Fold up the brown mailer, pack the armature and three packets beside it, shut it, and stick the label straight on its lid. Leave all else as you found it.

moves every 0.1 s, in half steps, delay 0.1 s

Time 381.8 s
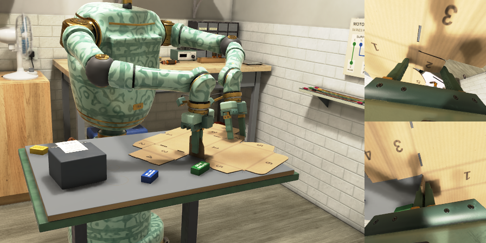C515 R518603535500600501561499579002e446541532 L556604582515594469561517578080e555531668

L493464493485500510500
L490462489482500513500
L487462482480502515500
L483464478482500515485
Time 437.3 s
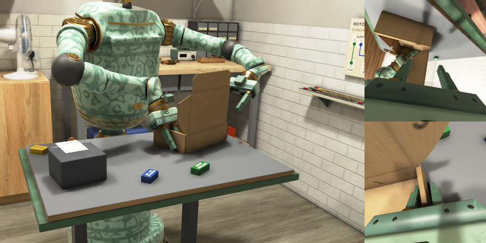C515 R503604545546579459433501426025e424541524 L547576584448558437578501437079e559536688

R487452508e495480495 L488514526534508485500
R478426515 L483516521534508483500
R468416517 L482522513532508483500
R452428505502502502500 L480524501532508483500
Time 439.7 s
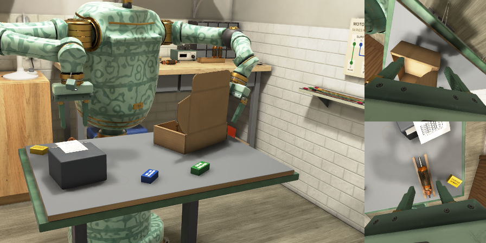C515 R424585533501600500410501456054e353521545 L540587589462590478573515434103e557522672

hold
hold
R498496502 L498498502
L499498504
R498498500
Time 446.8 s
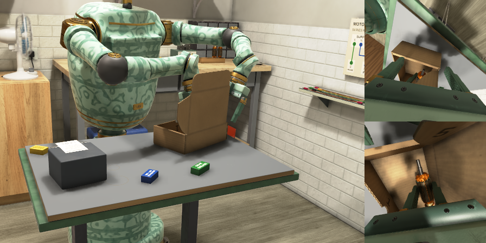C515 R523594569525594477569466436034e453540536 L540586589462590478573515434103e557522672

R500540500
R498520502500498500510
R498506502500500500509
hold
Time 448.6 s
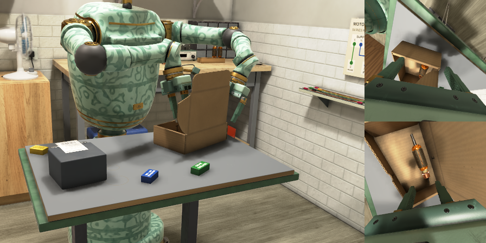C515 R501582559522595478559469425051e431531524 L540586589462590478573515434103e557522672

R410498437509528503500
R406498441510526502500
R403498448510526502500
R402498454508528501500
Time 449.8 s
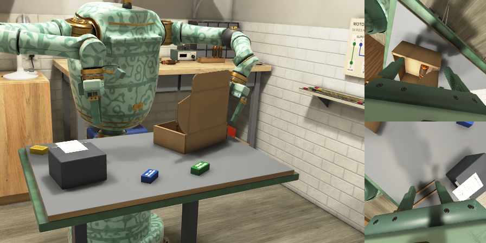C515 R439582532511599488506487401051e362519537 L540586589462590478573515434103e557522672

R394508492508526501500
R395518500508526501500e435480591
R396526506509526503500e446488587 Le499492496
R400532509509526503500e456488582
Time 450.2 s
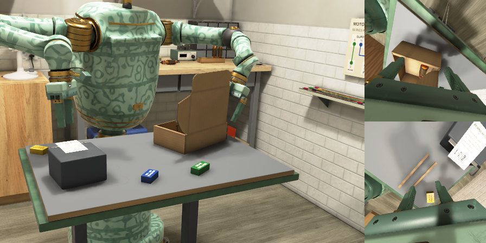C515 R413585531508599494484495401051e342513562 L540586589462590478573515434103e557522672

R408536510508524501500e470490569
R445532508504516501500e484498539
R482524503
R500512500500500502500
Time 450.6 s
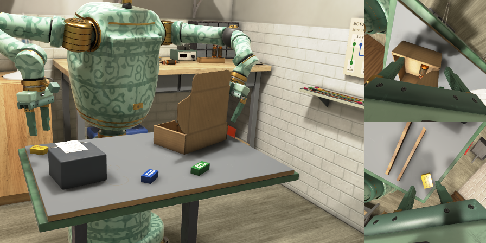C515 R398591532507600497470499405051e337512571 L540586589462590478573515434103e557521672

hold
hold
R497512496500500500496
R495526493500498500500
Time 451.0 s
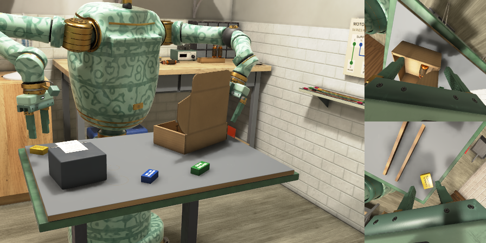C515 R398593532506600497470499405048e338512570 L540586589462590478573515434103e557521672

R497538494500498500496
R498544500e506522485
R498540500500500500496
R500530500
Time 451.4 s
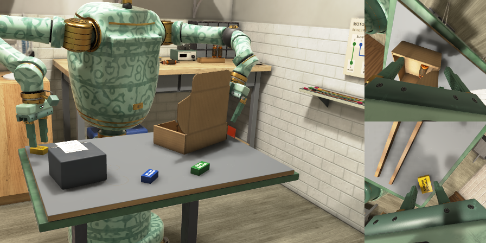C515 R397601531506600498471500404043e339515568 L540586589462590478573515434103e557521672

R500516500500500500497
hold
hold
R498498502500500500496
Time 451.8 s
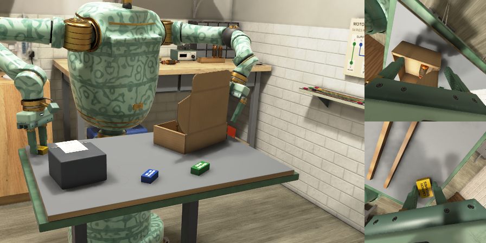C515 R397605531506600498471500404036e339516566 L540586589462590478573515434103e557521672

hold
R500500500500500500496
hold
hold
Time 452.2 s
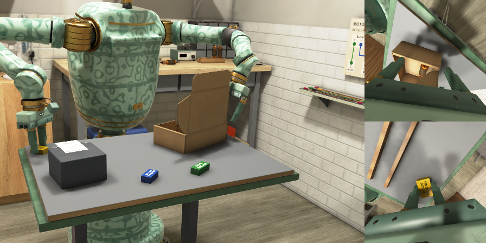C515 R397605531507600498471500404030e339516566 L540586589462590478573515434103e557521672

R500500500500500500496
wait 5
R500502502
hold
hold
R500464500
R504428501500498500500e490480526
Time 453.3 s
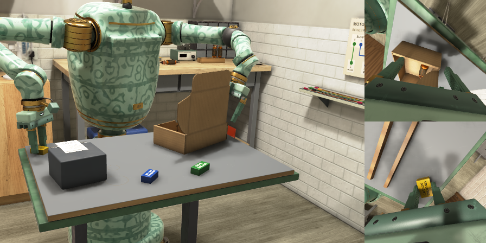C515 R397604531506600498471500404030e339516566 L540586589462590478573515434103e557521672

R525416504500486500500e499482508
R551422504500476500500e511486478
R579448502500472500500e529498441
R602472503500470500500e545512412
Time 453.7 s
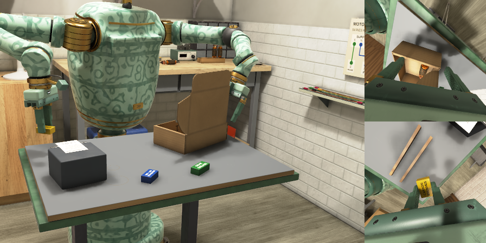C515 R405587532506600498483499402030e339512567 L540586590462590478573515434103e557521672

R610484506500470500500e558522402
R609486510500470498500
R606488518500472498500
R605490527500472498500
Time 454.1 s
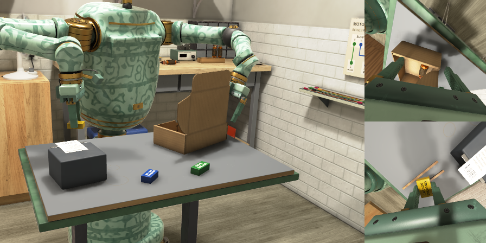C515 R428584533507600500505499400030e352516547 L540586589462590478573515434103e557521672

R604492533502470500500
R602494535502470500500
R601494537500472498500
R599494542500472498500
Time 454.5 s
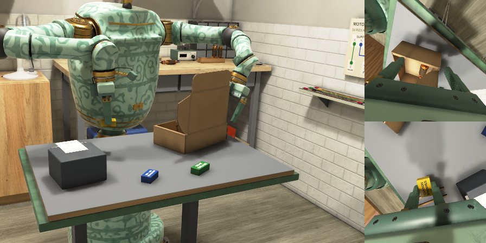C515 R451583540506600502528500404030e373523530 L540586589462590478573515434103e557521672

R597498550500472500500e620520464
R594500557500472498500
R592498559500470498500
R590498559500470498500
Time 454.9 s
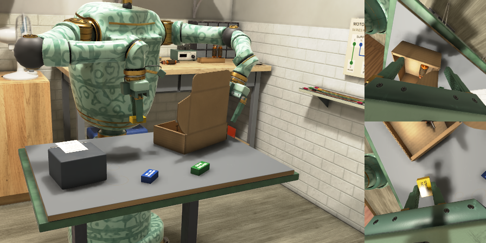C515 R472582551506600503548500412030e400528522 L540586589462590478573515434103e557521672

R590500559500472498500
R590500559500472500500
R590500559500470500500
R590504557500472498500
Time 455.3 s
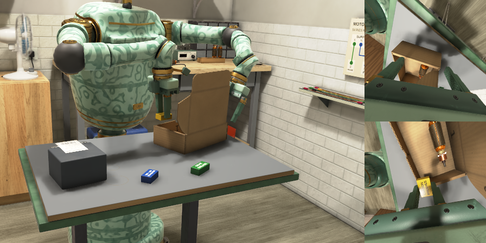C515 R493583564504600504566500425030e426531523 L540586589462590478573515434103e557521672

R576526549502484498500
R558554538
R533582519
R509594505
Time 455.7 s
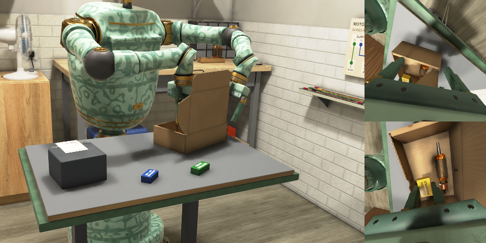C515 R508594574504600505574501432030e446539532 L540586589462590478573515434103e557521672

R498574498
R496542499500500498510
R498518498
hold
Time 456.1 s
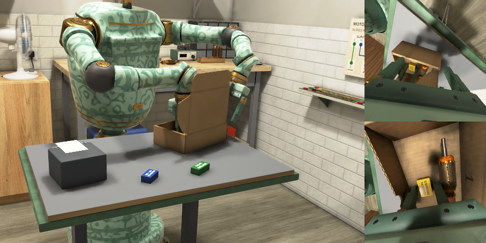C515 R508604575505600505574500432040e445546533 L540586589462590478573515434103e557521672

hold
hold
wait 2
R498462500
R498426500
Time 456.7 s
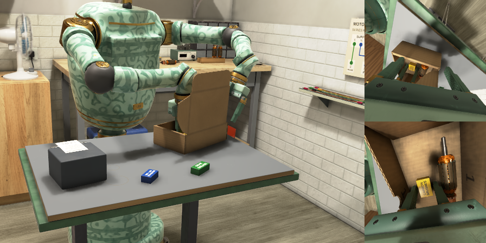C515 R508605574505600505574500432040e444546533 L540586589462590478573515434103e557521672

R493408495
R486410486e491446481
R465438459500496500500e460466474
R445472431500492500508e428486468
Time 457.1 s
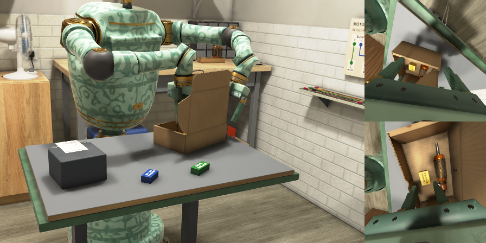C515 R507587573505600505574499432040e444535529 L540586589462590478573515434103e557521672

R435490421500490502500e415496470
R433498419500488502500
R433500419500488500500
R435500419498488500500
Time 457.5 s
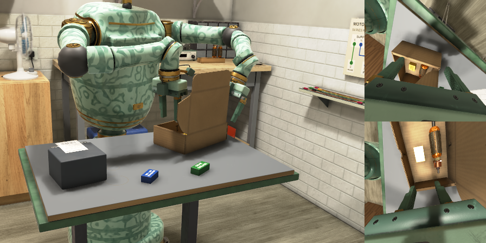C515 R494583556505600506578500438048e426533523 L540586589462590478573515434103e557521672

R435498419498488502500
R435498419500490502500
R443498416500490500500
R458498411498490500500
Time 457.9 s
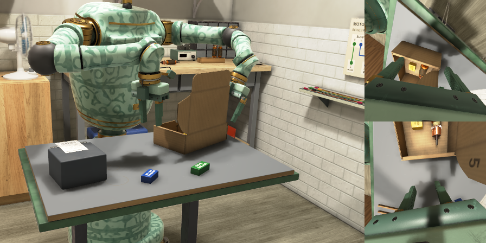C515 R480583538504600506584500445048e407532521 L540586589462590478573515434103e557521672

R488496407498490500500
R514496405500488500500
R530496404500488500500
R534496402498490500500
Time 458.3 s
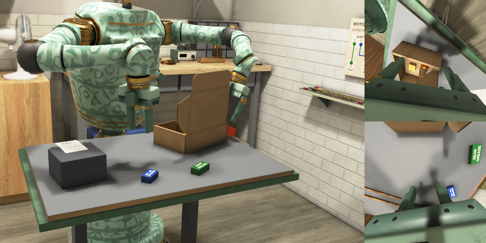C515 R476582518504600507588500452048e402532522 L540586589462590478573515434103e557521672

R534496402498490500500
R533502408498490500500
R526534431498490500500
R516562459498490498500
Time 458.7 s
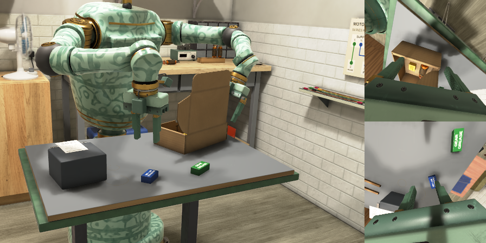C515 R483582496503600508591500460048e416533522 L540586589462590478573515434103e557521672

R507556483496494499500
R505532495
R504512501
R502504502500500500500
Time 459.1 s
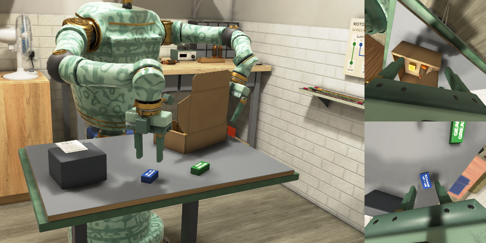C515 R485593490503600507593500464048e421538523 L540586589462590478573515434103e557521672

R500500502
hold
R500500502500500500496
R500512502
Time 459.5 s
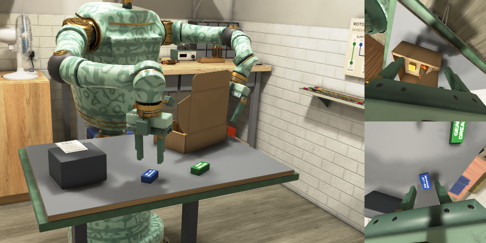C515 R485593490503600507593500464048e421538523 L540586589462590478573515434103e557521672

R502524502
R502536500
R500542500498502500500
R498540500498502500496
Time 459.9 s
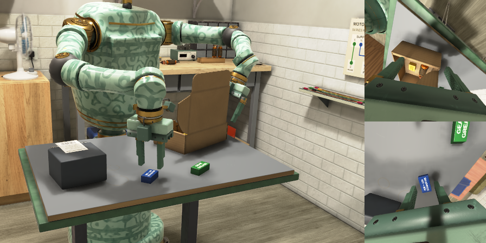C515 R486599490503600507593500464044e423541524 L540586589462590478573515434103e557521672

R500530500
R500516502500500498496
hold
R498498500500500500500
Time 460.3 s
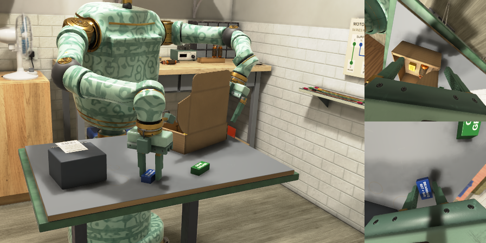C515 R486606490503600506593500463036e423544525 L540586589462590478573515434103e557521672

R498498500500500500496
hold
R500500500500500500496
hold
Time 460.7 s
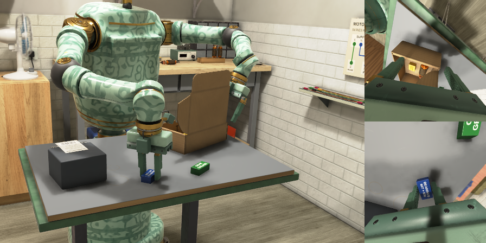C515 R486605490503600506593499464032e423544525 L540586589462590478573515434103e557521672

R500500500500500500496
hold
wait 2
R500464500
R500426502
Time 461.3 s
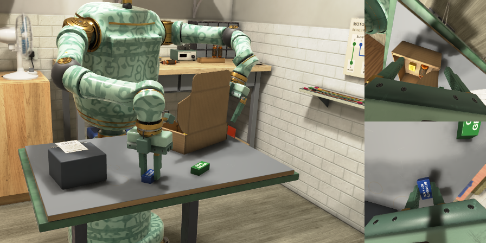C515 R486605490503600506593500463028e423544525 L540586589462590478573515434103e557521672

R499406504500504500500
R496406511500510500500
R487426536500512500500
R476456566502512500500
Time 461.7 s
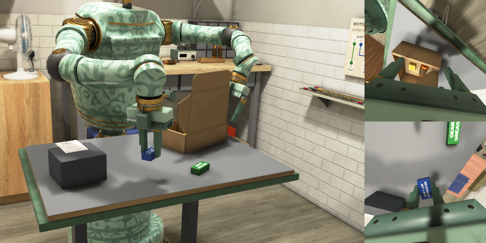C515 R486587491504600506592499460028e420536523 L540586589462590478573515434103e557521672

R469482588502512502500
R466496596502512502500
R466504598502512502500
R469506600502512500500
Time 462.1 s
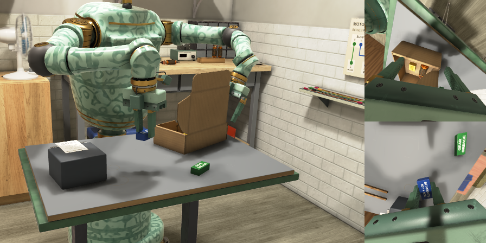C515 R480581508504600505588499452028e407533521 L540586589462590478573515434103e557521672

R481504600502512500500
R495504600502512502500
R522502594502512502500
R548500588502512500500
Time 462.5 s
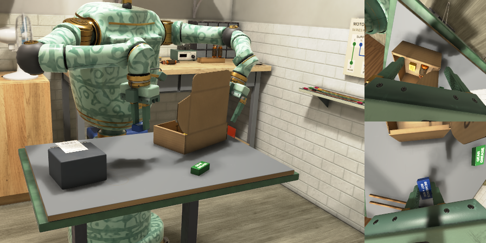C515 R475582530504600504583499444028e401532522 L540586589462590478573515434103e557521672

R559500584502512500500
R561500584502512500500
R561500584502512500500
R561504580500512498500
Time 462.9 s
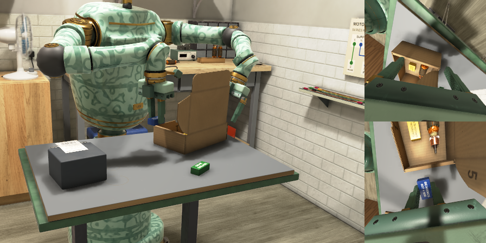C515 R487583549504600505577500436028e417534522 L540586589462590478573515434103e557521672

R550528565
R535556547
R518580526
R503590508502500500500
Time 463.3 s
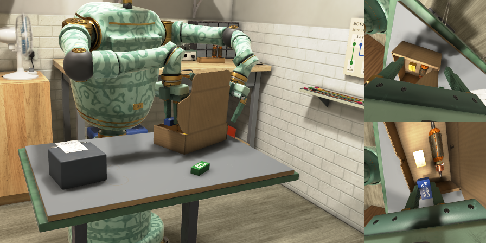C515 R498589563505600504573499432028e433538526 L540586589462590478573515434103e557521672

R498570500
R498540498500500498510
R498516498
hold
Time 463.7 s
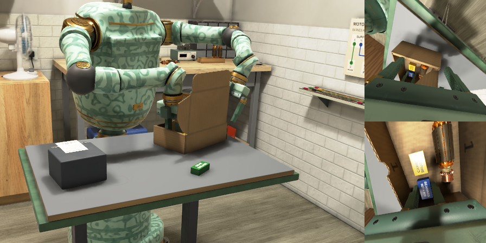C515 R499604564505600505573500432038e432547528 L540586589462590478573515434103e557521672

R498500500
hold
hold
hold
R500462500
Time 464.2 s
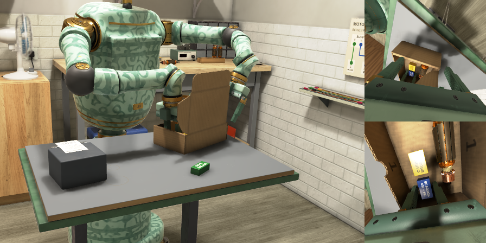C515 R499605564505600505573499432038e432547528 L540586589462590478573515434103e557521672

R500426500
R495408495
R486410486
R465438459500498502500
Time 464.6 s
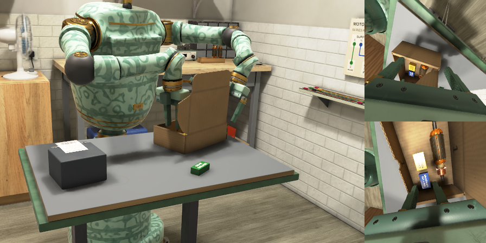C515 R498589563506600505573499432038e432539526 L540586589462590478573515434103e557521672

R445472433500496502509
R435490421
R433496421500498500500
R433498421500496500500
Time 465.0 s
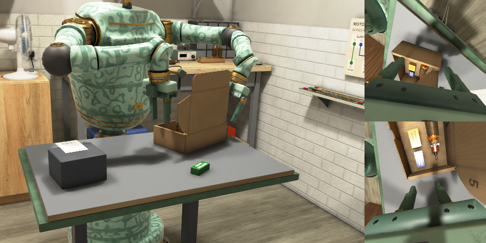C515 R486583548505600505575500433047e418533522 L540586589462590478573515434103e557521672

R437500420
R459498415500498500500
R485498411500496502500
R519498412498496502500
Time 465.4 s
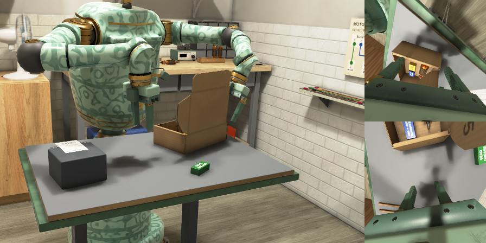C515 R476583530505600506576500435047e401531522 L540586589462590478573515434103e557521672

R550500418498496500500
R568498427
R578498438498498500500
R588496456498496500500
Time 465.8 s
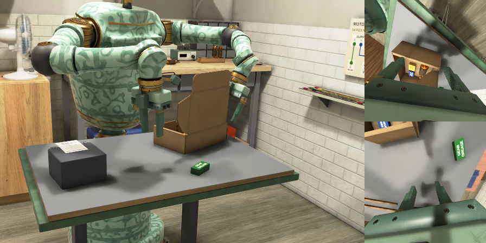C515 R489583511504600506578501438047e416533522 L540586589462590478573515434103e557521672

R599494475
R605494486498498498500
R602500491498496498500
R576532495
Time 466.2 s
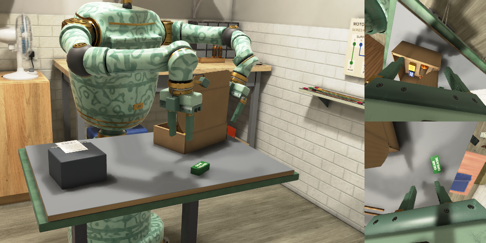C515 R508582506504600507580501440047e434533525 L540586589462590478573515434103e557521672

R548562499496498499500
R524556500
R508532501
R503512504
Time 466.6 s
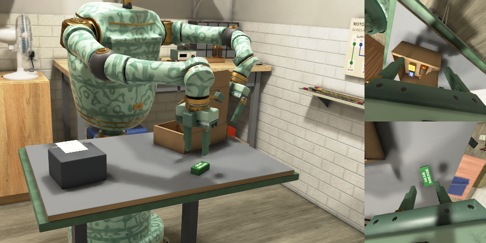C515 R517592505504600506581500441047e448536532 L540586589462590478573515434103e557521672

hold
R500500502500500500500
hold
hold
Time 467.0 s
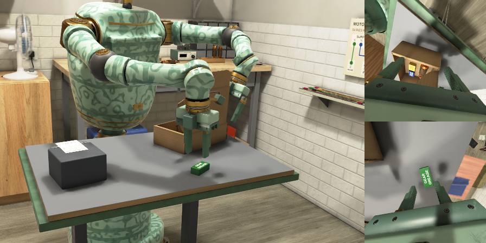C515 R517594505504600505581500441047e448537532 L540586589462590478573515434103e557521672

hold
hold
hold
R498498500
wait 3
R509508507500496500496
R516520514500494500500
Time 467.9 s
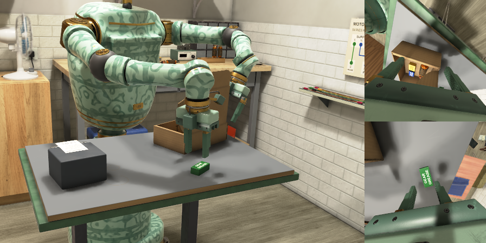C515 R517594505504600505581500441047e448537532 L540586589462590478573515434103e557521672

R514534512500494500496
R507544505500494500500
R503542504500496500496
R498532502
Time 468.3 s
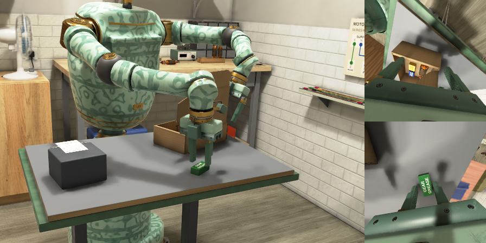C515 R520602507504600506584500445035e453540536 L540586589462590478573515434103e557521672

R500516502
R500504500
hold
R498498500500500500496
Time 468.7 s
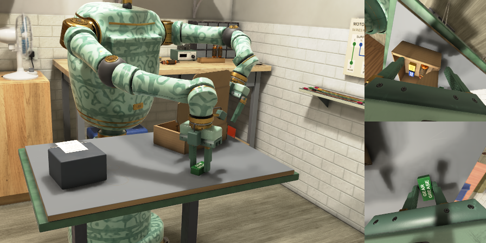C515 R520605508504600506584500445035e453542537 L540586589462590478573515434103e557521672

hold
R498498500500500498496
hold
R500500500500500500496
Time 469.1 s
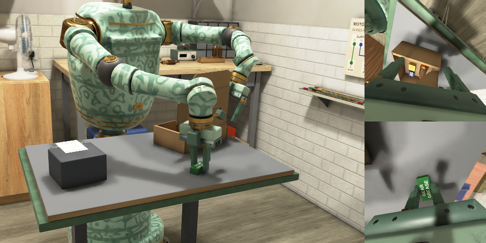C515 R520605507504600506584499445028e453542536 L540586589462590478573515434103e557521672

hold
R500500502
hold
hold
R498460500
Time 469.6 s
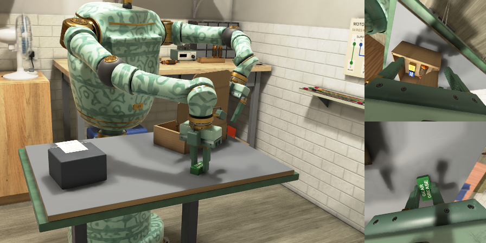C515 R520605508504600506584500445027e453542537 L540586589462590478573515434103e557521672

R498420500
R494398501500502500500
R484400502500504500500e476454475
R450430502500504500500e437470461
